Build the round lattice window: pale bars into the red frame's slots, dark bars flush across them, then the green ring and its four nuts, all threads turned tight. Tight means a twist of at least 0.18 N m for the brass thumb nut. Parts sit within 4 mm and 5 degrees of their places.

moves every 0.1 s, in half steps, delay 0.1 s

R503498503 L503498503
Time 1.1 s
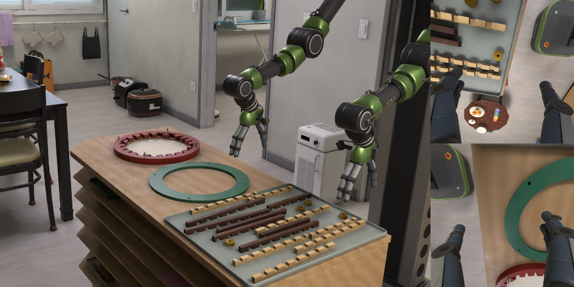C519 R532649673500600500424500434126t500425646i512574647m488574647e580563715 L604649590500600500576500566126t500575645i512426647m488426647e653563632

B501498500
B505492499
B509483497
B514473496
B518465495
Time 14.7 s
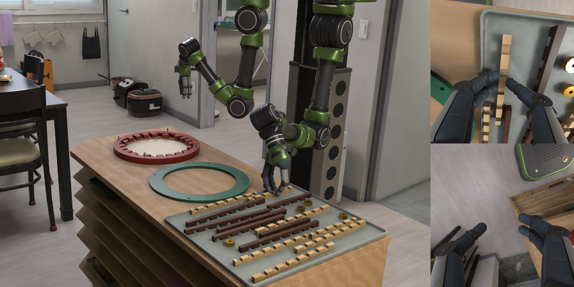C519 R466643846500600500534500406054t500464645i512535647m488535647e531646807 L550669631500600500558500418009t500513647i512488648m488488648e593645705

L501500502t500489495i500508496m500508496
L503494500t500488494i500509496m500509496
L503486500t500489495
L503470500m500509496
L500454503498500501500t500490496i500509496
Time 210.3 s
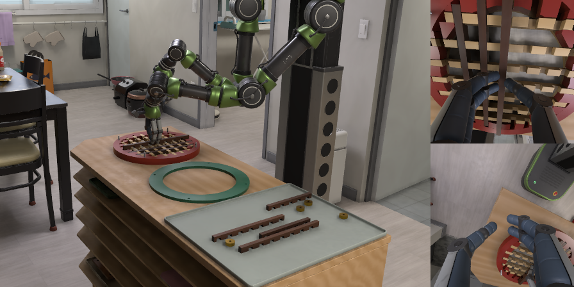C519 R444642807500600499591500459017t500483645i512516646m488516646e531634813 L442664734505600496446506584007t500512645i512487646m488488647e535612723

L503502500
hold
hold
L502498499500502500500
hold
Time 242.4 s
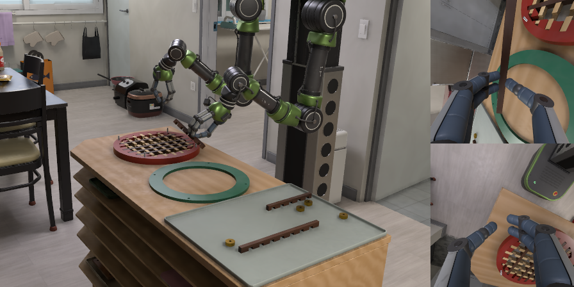C519 R444642807500600499591500459017t500483645i512516646m488516646e531634813 L478639686428564473532566569007t500513645i512489646m488489646e585633719

L409498650588460481500
L409504645580454465500
L413508639570452450500
L416520634559448436500
L418530630548446429500
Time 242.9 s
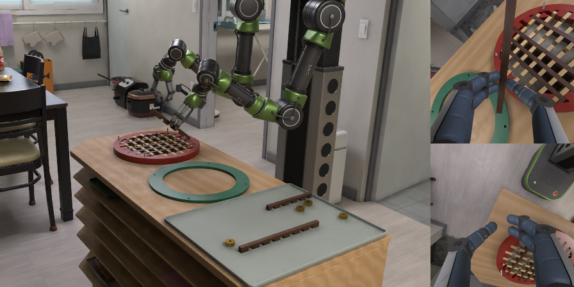C519 R444642807500600499591500459017t500483645i512516646m488516646e531634813 L463641711452587489516521596007t500513645i512489646m488489646e562628717

L416542634534440428500
L413548639525436433500
L412548648515432446500
L412544651508428462500
L415536648503428479500
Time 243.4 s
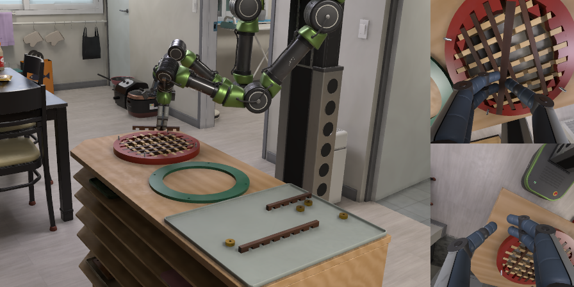C519 R444642807500600499591500459017t500483645i512516646m488516646e531634813 L445652742500600495472505596007t500513645i512489646m488489646e536613724

L420530639501432492500
L437532612500446500500
L454538579500462503500
L474544544501478504500
L487544519
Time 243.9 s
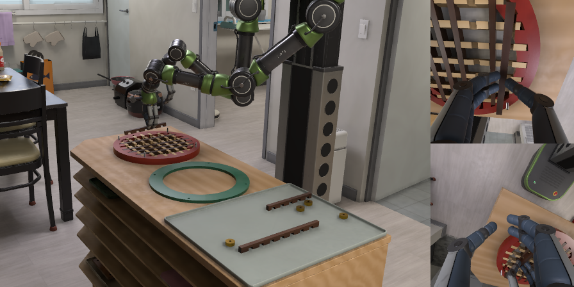C519 R444642807500600499591500459017t500483645i512516646m488516646e531634813 L434658760504600495445506583007t500513645i512489646m488489646e527604735

L497532505
L501518502500498503500
hold
L503502500
hold
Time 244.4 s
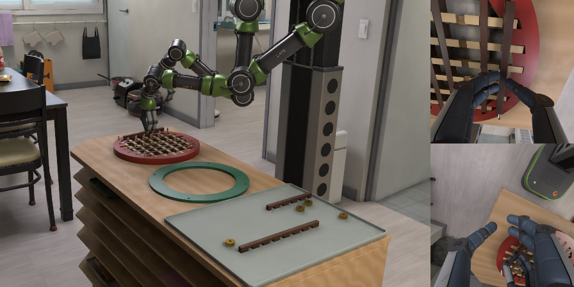C519 R444642807500600499591500459017t500483645i512516646m488516646e531634813 L434663761503600495443506582007t500513645i512489646m488489646e527604735

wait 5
L504498499
L506498498
hold
hold
L503498497
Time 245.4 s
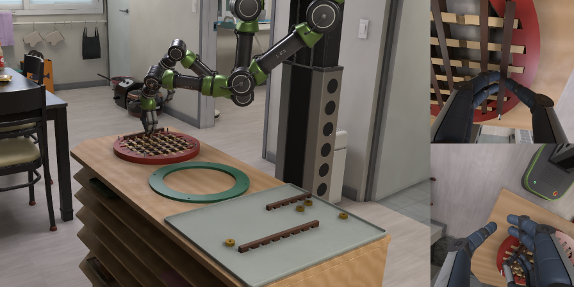C519 R444642807500600499591500459017t500483645i512516646m488516646e531634813 L434663761503600495443506582007t500513645i512489646m488489646e528604735

hold
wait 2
L504500499496500501500
L504502499494500502500
L506502501493500504500
L504502499493500504500
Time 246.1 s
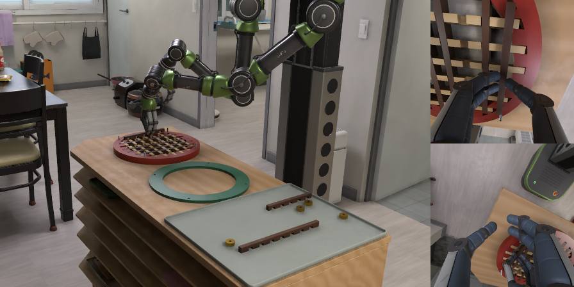C519 R444642807500600499591500459017t500483645i512516646m488516646e531634813 L434663761502600493443507582007t500513645i512489646m488489646e528605735

L503504500
L503506500
L503508500
L503506500
hold
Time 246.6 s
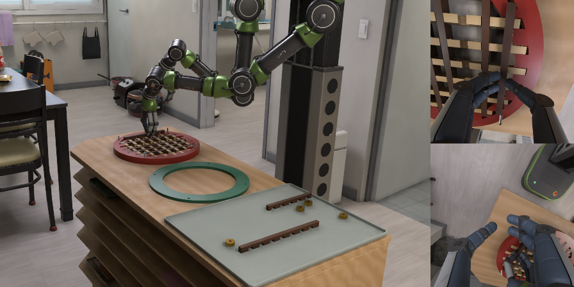C519 R444642807500600499591500459017t500483646i512516646m488516646e531634813 L434665761501600491443509582007t500513645i512489646m488489646e529605736

hold
hold
L502500499498498501500
L500500500500496503500
hold
hold
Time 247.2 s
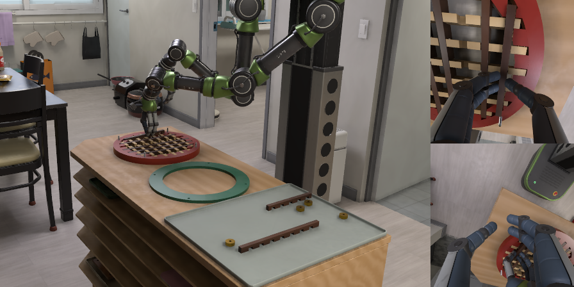C519 R444642807500600499591500459017t500483645i512516646m488516646e531634813 L434665761501600490442508581007t500513645i512489646m488488646e529605736

hold
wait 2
Lt500495498i500505498m500505498
L504500499t500501500i500501500m500501500
Lt500502500i500498500m500499500
L503498500t500503500i500497500m500497500
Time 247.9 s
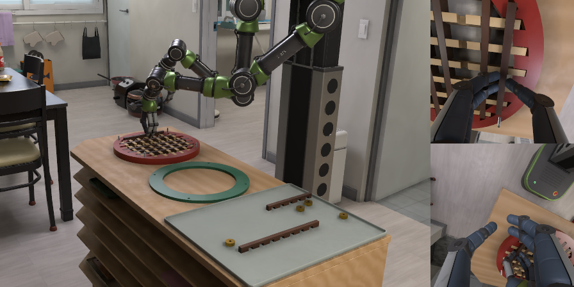C519 R444642807500600499591500459017t500483645i512516646m488516646e531634813 L434665761500600490442508581009t500514645i512487647m488487647e529605736

L503492500
L501482502
L498478507510500500500
L493480511518500500500i500499500m500499500
L490492513520500502500t500501501
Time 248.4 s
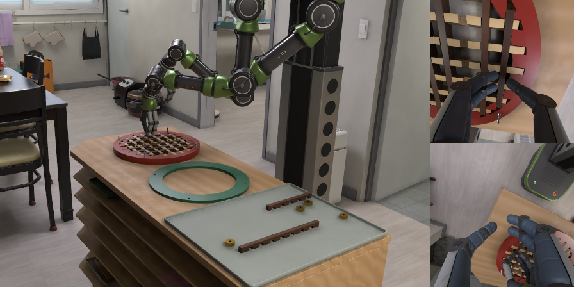C519 R444642807500600499591500459017t500483645i512516646m488516646e531634813 L433663762501600494442505581014t500516645i512485647m488485646e529605736

L490502516i500499500
L493512514i500499500
L496514508t500501500
L500514503500500500500
L503510500
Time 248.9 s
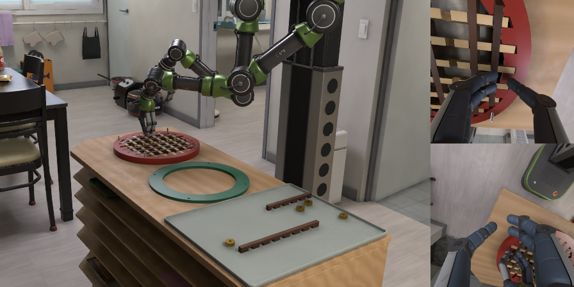C519 R444642807500600499591500459017t500483645i512516646m488516646e531634813 L431665764500600500442500581016t500517645i512484647m488484646e527603735

L503506500
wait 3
L503504497t500501501
L503506497
L503508497
Lt500502501
L503510497
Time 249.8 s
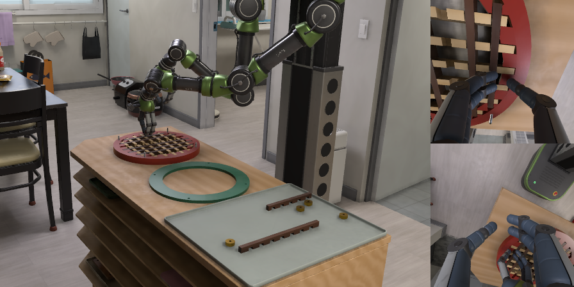C519 R444642807500600499591500459017t500483645i512516646m488516646e531634813 L431665765500600500442500581015t500516645i512484647m488484646e527603735

Lt500503501
hold
Lm500499500
Lt500504502
hold
L505496496t500505502
L505474496
L510454490499504498500
L518440478500510500500t500501500
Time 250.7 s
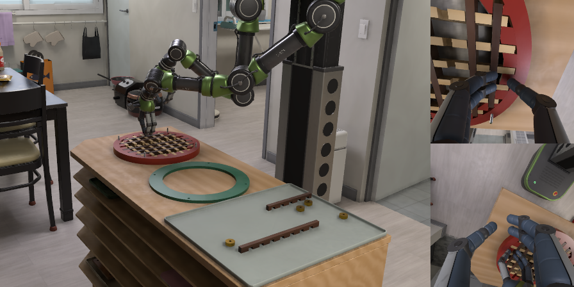C519 R444642807500600499591500459017t500483645i512516646m488516646e531634813 L431664764500600500442500581019t500519646i512484647m488484646e527603735

L539446450500522500500t500498499
L561460416500538500500
L580472387500554503500t500498499
L594482366499564506500
L603484355497568515500
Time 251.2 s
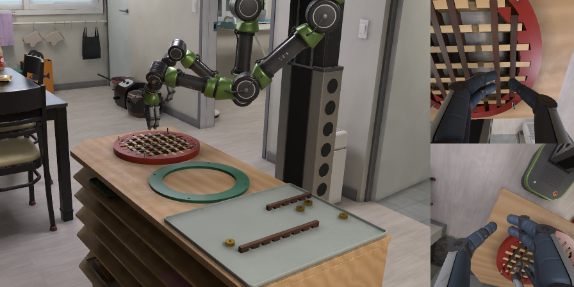C519 R444642807500600499591500459017t500483645i512516646m488516646e531634813 L440655751499600500461500592017t500518646i512484647m488484646e535612727

L608482351494570528500
L609480353488570541500
L607480357479568556500
L607482362468564565500
L607486365458560568500
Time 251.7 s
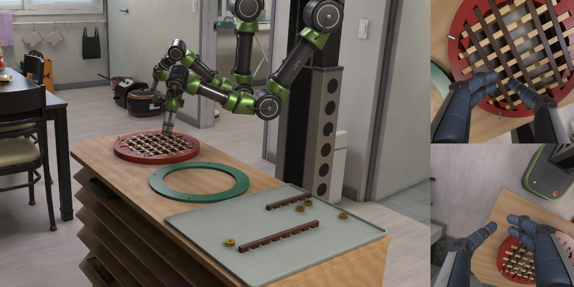C519 R444642807500600499591500459017t500483646i512516646m488516646e531634813 L462651718468595497511507599017t500518645i512484647m488483646e558626717

L607490365446556563500
L607494362435554553500
L606496358425550538500
L606500355418546521500
L606500355416540505500
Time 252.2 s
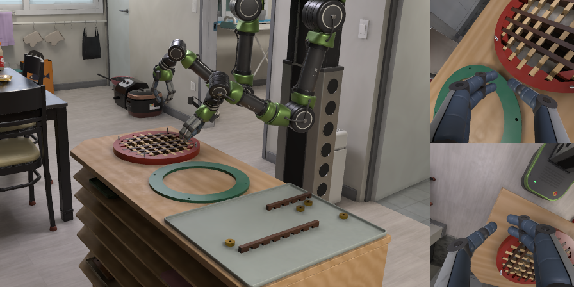C519 R444642807500600499591500459017t500483645i512516646m488516646e531634813 L480649693435574482533548581017t500518645i512484647m488483646e585633719

L606502355413536492500
L605500354414532478500
L604500352417532462500
L604500352425530447500
L602500351433530438500
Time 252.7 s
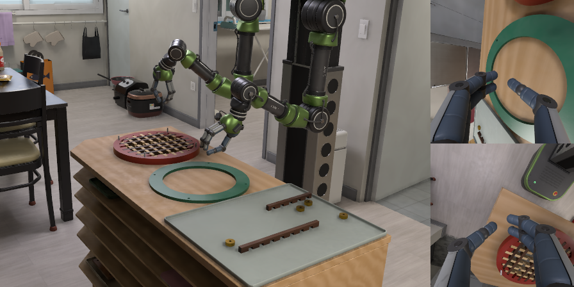C519 R444642807500600499591500459017t500483646i512516646m488516646e531634813 L502649661435564458558577527017t500518645i512484647m488483646e594634723

L602498351444532429500
L601498349455536423500
L601496349471540418500
L600498348487544415500
L598500349504548414500
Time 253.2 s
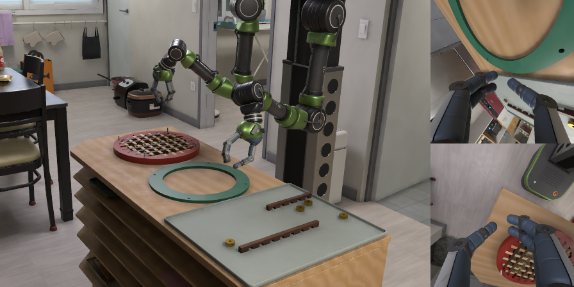C519 R444642807500600499591500459017t500483645i512516646m488516646e531634813 L522649631459578452590541488017t500518645i512484647m488483646e586633714

L598504352522552417500
L596508353536556424500
L595512351546560433500
L598514349548564445500
L601516346544568459500
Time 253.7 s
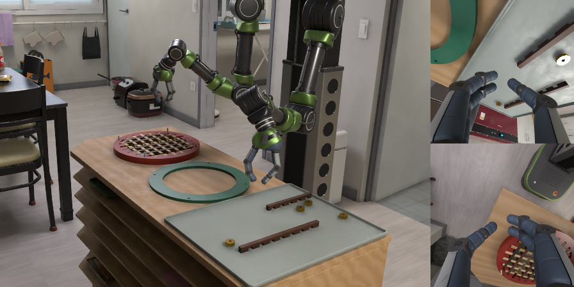C519 R444642807500600499591500459017t500483645i512516646m488516646e531634813 L540652602490598483589501455017t500518645i512484647m488483646e574625689

L604516349531570472500
L602516356520568483500
L589518375509560492500
L569524404502546496500
L544524437497530500500
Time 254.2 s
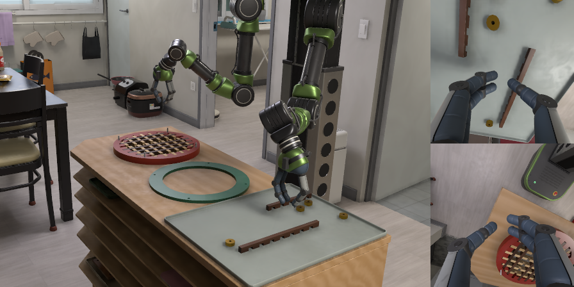C519 R444642807500600499591500459017t500483645i512516646m488516646e531634813 L559657576500600501563501422017t500518645i512484647m488483646e576614669

L523520468497516500500
hold
L503504497
hold
L501500502
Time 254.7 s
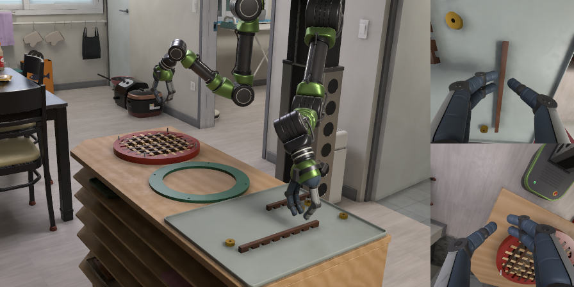C519 R444642807500600499591500459017t500483645i512516646m488516646e531634813 L562659571500600500557500418017t500518645i512484647m488483646e578613668

hold
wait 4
L500498503
L498498504
hold
hold
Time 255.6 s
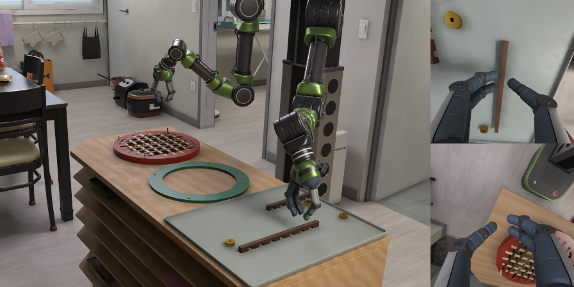C519 R444642807500600500591500459017t500483646i512516646m488516646e531634813 L561660571500600500557500418017t500518645i512484647m488483646e578613668

hold
L488502495t500502500i500498500m500498500
L474508485
L457514473i500498500
L448516465
L449516467
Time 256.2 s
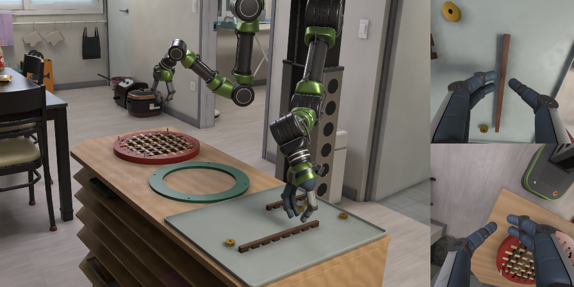C519 R444642807500600499591500459017t500483645i512516646m488516646e531634813 L557661569500600500557500418021t500520645i512482647m488482646e574609664

L455516470
L469522481
L485526491
L496526498
L501522502
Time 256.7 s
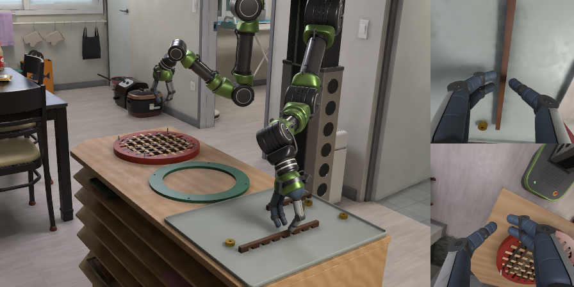C519 R444642807500600499591500459017t500483646i512516646m488516646e531634813 L550667564500600500557500418021t500520645i512482647m488482646e571603659

L501514502
hold
hold
hold
hold
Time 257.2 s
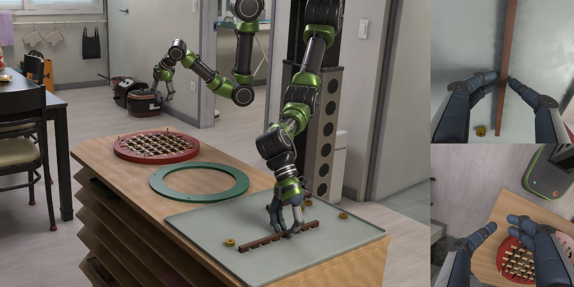C519 R444642807500600500591500459017t500483645i512516646m488516646e531634813 L550669564500600500557500418021t500520645i512482647m488482646e571603658

Lt500495500i500505500m500505500
L500500503
Li500505500
Lt500495500i500505500m500505500
Lt500495500i500505500m500505500
Lt500498500i500505500
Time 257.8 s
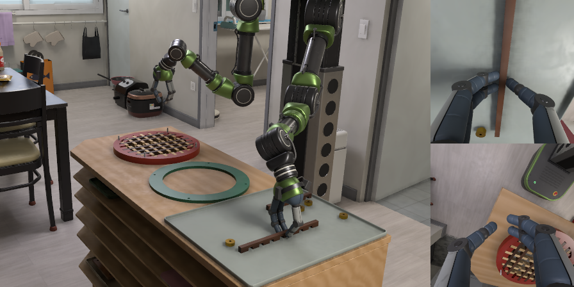C519 R444642807500600499591500459017t500483645i512516646m488516646e531634813 L550669564500600500557500418009t500514646i512488647m488488647e570603658

Lt500498499i500502499m500502499
L503496503t500493497i500505498m500504498
L503492503t500488494i500508496m500507496
L501486502t500488494i500509496m500508496
L501470502t500488495i500510496m500509496
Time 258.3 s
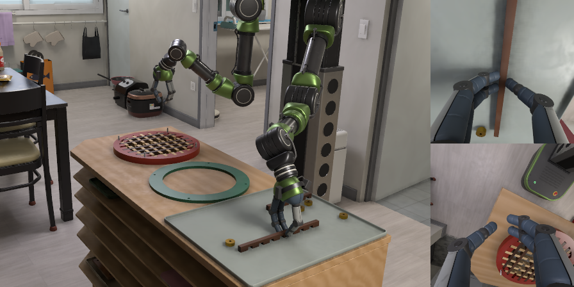C519 R444642807500600500591500459017t500483645i512516646m488516646e531634813 L550668564500600500557500418007t500512645i512488647m488488646e571603658

L499454506t500489496
L491438520500492500500t500490496
L476430543498482501500
L451424579497462503500
L430420613494444505500
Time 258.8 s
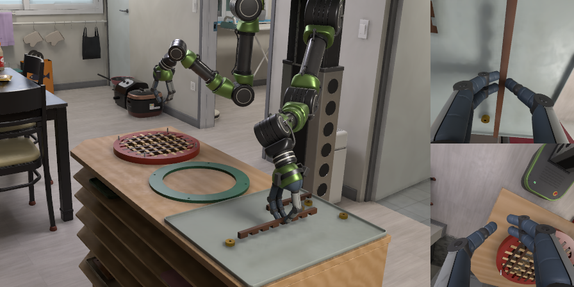C519 R444642807500600500591500459017t500483645i512516646m488516646e531634813 L545656571499600499567500426007t500512645i512488647m488488646e570606662

L416410637481432515500
L410402649468428527500
L416402647456432541500
L424410640449438555500
L430428633448444566500
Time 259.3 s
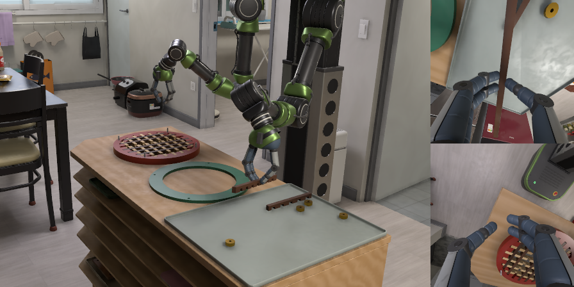C519 R444642807500600500591500459017t500483645i512516646m488516646e531634813 L528638598481594470592506462007t500512645i512488647m488488646e567619682

L432444628453448575500
L429464631465450583500
L423480639481452591500
L418492646500456594500
L413498649516462595500
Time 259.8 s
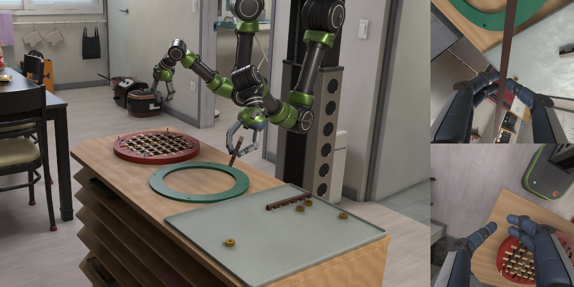C519 R444642807500600499591500459017t500483645i512516646m488516646e531634813 L512631624450565443583554489007t500512645i512488647m488488646e577630706

L410500652537466592500
L406502653553470586500
L406500653566472577500
L404500654576474567500
L404500654584474555500
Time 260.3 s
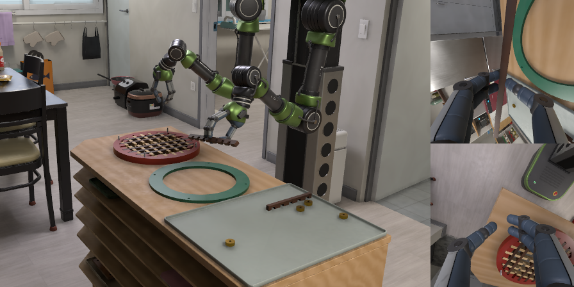C519 R444642807500600499591500459017t500483645i512516646m488516646e531634813 L495631651431552449545585526007t500512645i512488647m488488646e585633716

L403500655592474543500
L401498654597470529500
L400498652600468514500
L400498650597462495500
L405502646593458478500
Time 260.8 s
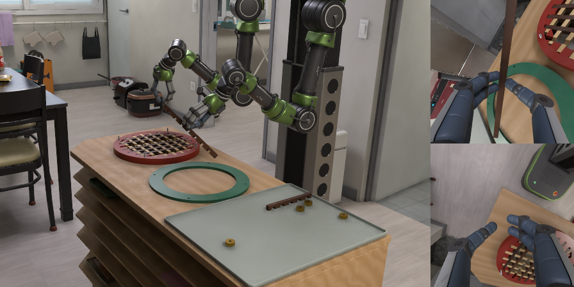C519 R444642807500600499591500459017t500483645i512516646m488516646e531634813 L475631682430564470518557580007t500512645i512488647m488488646e577632715

L409512638583454460500
L411524631572452446500
L414544625559448433500
L414560623548446426500
L414576628537438428500
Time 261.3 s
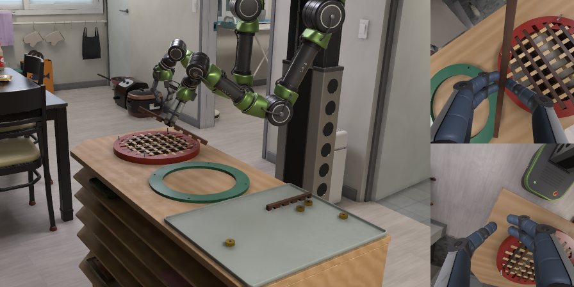C519 R444642807500600499591500459017t500483645i512516646m488516646e531634813 L456640710472596491493508599007t500512645i512488647m488488646e552623714

L409584638525432436500
L407580644516428453500
L409570645508428472500t500490496i500511495
L426560621503440487500
L446556589500454497500
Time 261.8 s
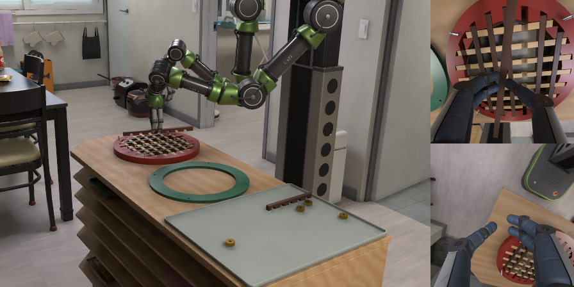C519 R444642807500600499591500459017t500483645i512516646m488516646e531634813 L440655737504600495451506587007t500512645i512489646m488488646e533610723

L470552551
L486548524500486503500
L495534507
hold
hold
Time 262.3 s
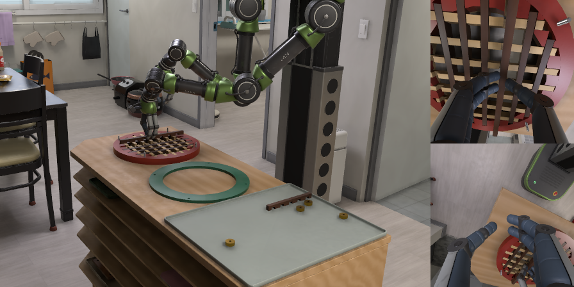C519 R444642807500600499591500459017t500483645i512516646m488516646e531634813 L436663742503600495443506582007t500512645i512489646m488488646e531608726

L503502500501500502500
hold
hold
hold
hold
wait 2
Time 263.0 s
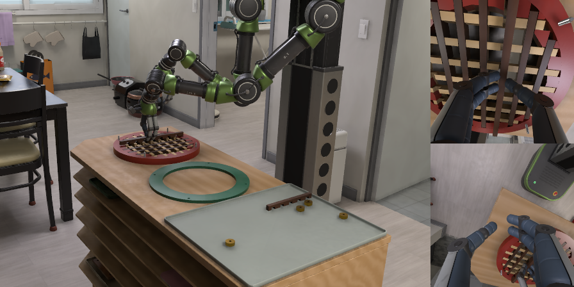C519 R444642807500600499591500459017t500483645i512516646m488516646e531634813 L436663742503600495443506582007t500512645i512489646m488488646e531609726

hold
L505498496
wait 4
L503498500501500502500
L504500499504498502500
L505502496507496505500
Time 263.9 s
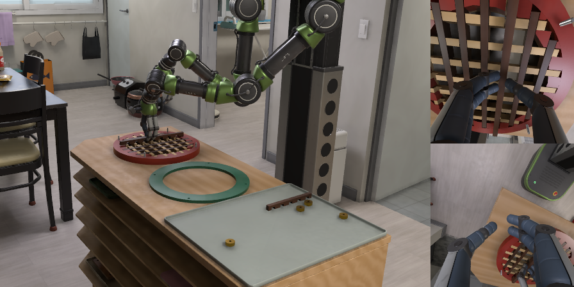C519 R444642807500600499591500459017t500483645i512516646m488516646e531634813 L437663741503600496443505582007t500512645i512489646m488488646e532609726

L505502493509496505500
L505504496
L505504496505498503500
L503506497
L502506499
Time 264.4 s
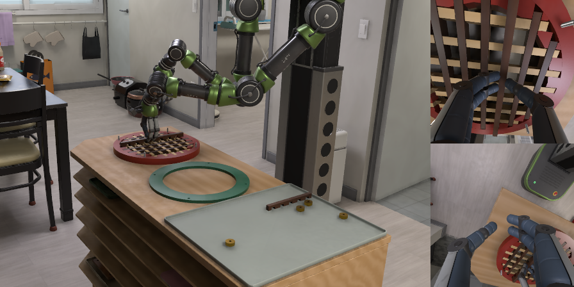C519 R444642807500600499591500459017t500483645i512516646m488516646e531634813 L437664741500600500441500581007t500512645i512489646m488488646e534611725

L503506500
hold
hold
hold
hold
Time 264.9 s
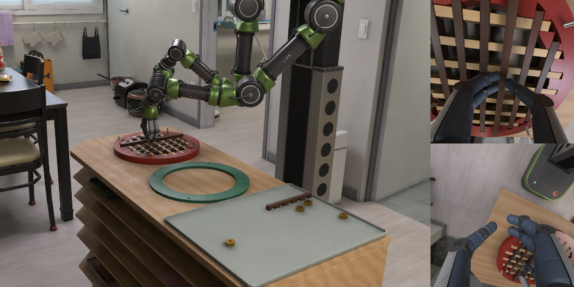C519 R444642807500600499591500459017t500483645i512516646m488516646e531634813 L437665741500600501441499581007t500512645i512489646m488488646e534611725

L501498502
hold
hold
Lt500491497m500510496
hold
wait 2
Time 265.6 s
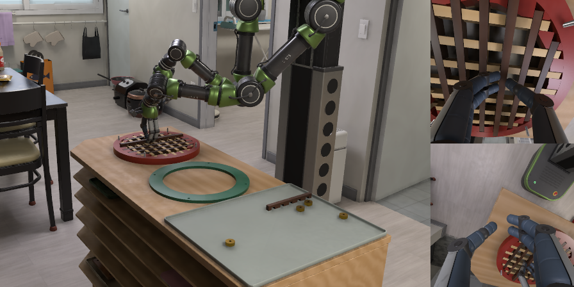C519 R444642807500600499591500459017t500483645i512516646m488516646e531634813 L437665741500600500441500581007t500513645i512489646m488489646e534611725

L501498502
L500498500
hold
hold
hold
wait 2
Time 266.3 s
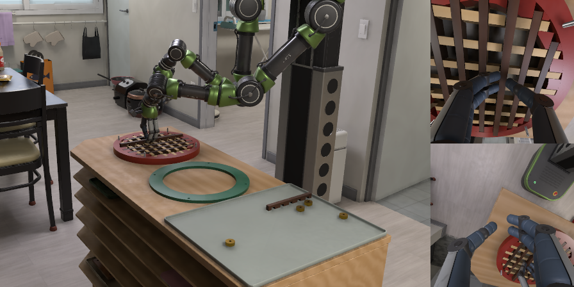C519 R444642807500600499591500459017t500483645i512516646m488516646e531634813 L437665741500600500441500581007t500513645i512489646m488489646e534611725

hold
hold
L504498499
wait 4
Lt500494498i500505498m500504498
L502500499t500499500i500501500m500501500
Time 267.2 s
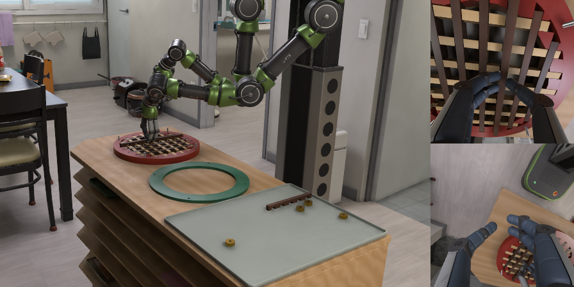C519 R444642807500600499591500459017t500483645i512516646m488516646e531634813 L437665741500600501441499581007t500513645i512489646m488489646e534611725

Lt500502500i500498500m500498500
L502498499t500503500i500497500m500497500
L503490500
L503480500
L498476507t500501500i500498500
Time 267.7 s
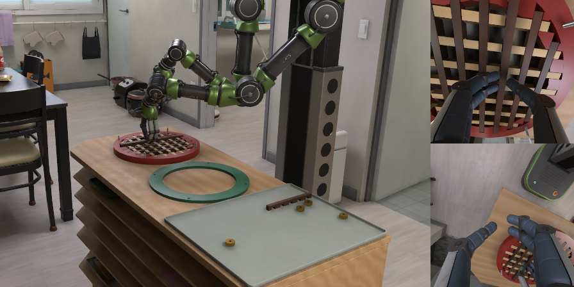C519 R444642807500600499591500459017t500483645i512516646m488516646e531634813 L437665741500600501441500581013t500516646i512486646m488486646e534611725

L493480514i500498500m500499500
L490490519
L490502519499498498500
L494512515
L496516508m500499501
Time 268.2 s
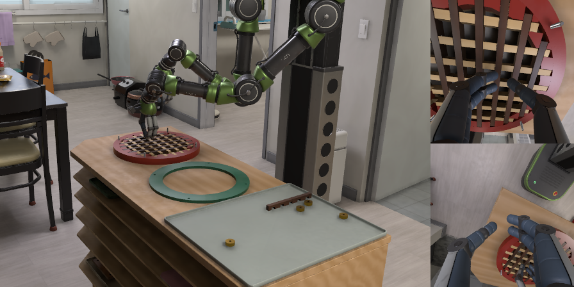C519 R444642807500600499591500459017t500483646i512516646m488516646e531634813 L435663744500600500441500581015t500517646i512484646m488485646e531609726

L500514503
L502510499
L503506500
hold
hold
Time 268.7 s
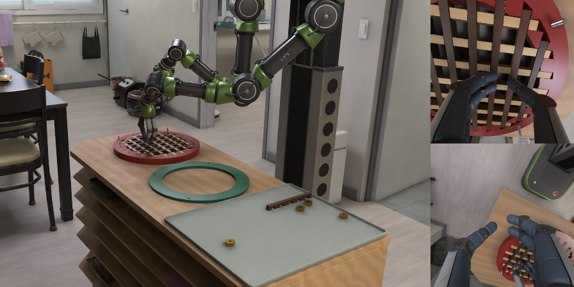C519 R444642807500600499591500459017t500483645i512516646m488516646e531634813 L434665744500600500440500580016t500517646i512484646m488484647e531608726

L504490499m500500499
L504478499t500501500
L503462500
L503454500
L503452500
L503458500
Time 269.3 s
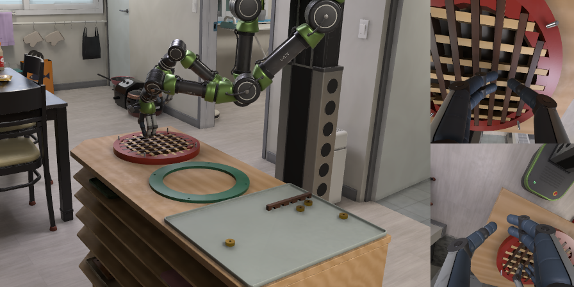C519 R444642807500600499591500459017t500483645i512516646m488516646e531634813 L434659744500600500441500580017t500518646i512484646m488484646e531608726

L502472499
L502484499
hold
hold
hold
